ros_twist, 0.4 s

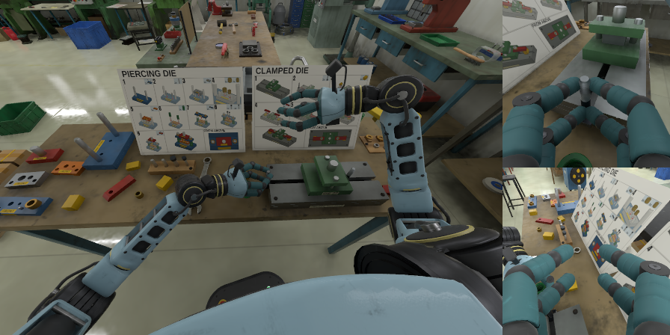R 464 -218 250, 52 77 -37, 83 -56 0, 26, tips 19 -21 131, 19 21 131, -19 21 131, -19 -21 131. L 393 -147 78, 12 -94 -31, -99 -12 -2, 6, tips 19 9 131, 19 -13 131, -19 -6 130, -19 6 130. Base. Camera 125 -23 504, 59 -17 -79, -28 -96 0

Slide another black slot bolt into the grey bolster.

right_twist: {linear: {x: 0.000, y: 0.001, z: 0.000}, angular: {x: 0.00, y: 0.00, z: 0.00}}
right_gripper: {position: 0.026}
right_thumb: {thumb_x: 0.000, thumb_y: 0.000, thumb_z: 0.000}
right_index: {index_x: 0.000, index_y: 0.000, index_z: 0.000}
right_middle: {middle_x: 0.000, middle_y: 0.000, middle_z: 0.000}
right_ring: {ring_x: 0.000, ring_y: 0.000, ring_z: 0.000}
left_twist: {linear: {x: -0.019, y: -0.073, z: 0.001}, angular: {x: 0.00, y: 0.00, z: 0.00}}
left_gripper: {position: 0.000}
left_thumb: {thumb_x: 0.000, thumb_y: 0.000, thumb_z: 0.000}
left_index: {index_x: 0.000, index_y: 0.000, index_z: 0.000}
left_middle: {middle_x: 0.000, middle_y: 0.000, middle_z: 0.000}
left_ring: {ring_x: 0.000, ring_y: 0.000, ring_z: 0.000}
cmd_vel: {linear: {x: 0.000, y: 0.000}, angular: {z: 0.000}}
